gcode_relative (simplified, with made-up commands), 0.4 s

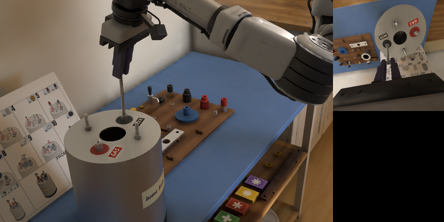R 655 272 386, 26 -2 -97, 13 99 1, 13. Base. Camera 215 1001 776, 36 -78 -51, -92 -39 -5

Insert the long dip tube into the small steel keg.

G91 G1 X1.5 Y0.9 Z-58.5 A0.0 B0.0 C0.0 S4.1
